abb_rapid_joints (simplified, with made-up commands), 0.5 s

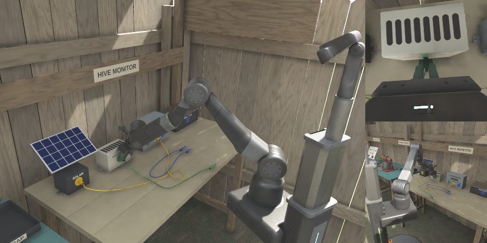R joints -49 57 70 -24 28 42, 605 468 54, 44 21 -87, 43 -90 0, 13. Torso joints 462. Base. Camera -657 884 841, 78 -48 -40, -50 -86 4
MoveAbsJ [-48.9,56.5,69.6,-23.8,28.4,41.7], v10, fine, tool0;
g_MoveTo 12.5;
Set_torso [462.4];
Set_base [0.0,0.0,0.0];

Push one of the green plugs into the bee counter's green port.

MoveAbsJ [-49.0,56.4,70.4,-25.4,27.6,43.3], v20, fine, tool0;
g_MoveTo 33.5;
